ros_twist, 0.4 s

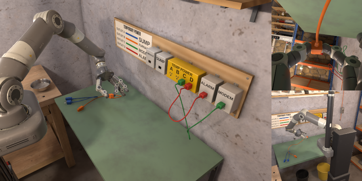R 542 165 202, -14 -81 -57, 99 -8 -12, 18, tips 0 -22 175, 30 93 177, 0 19 177, -30 94 177. Camera 150 -733 887, 44 70 -57, 84 -54 -1

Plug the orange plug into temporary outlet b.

twist: {linear: {x: 0.008, y: -0.014, z: 0.011}, angular: {x: -0.04, y: 0.05, z: 0.09}}
gripper: {position: 0.003}
thumb: {thumb_x: 0.000, thumb_y: 0.003, thumb_z: -0.001}
index: {index_x: 0.000, index_y: -0.001, index_z: 0.001}
middle: {middle_x: 0.000, middle_y: -0.004, middle_z: -0.002}
ring: {ring_x: 0.000, ring_y: -0.003, ring_z: 0.000}
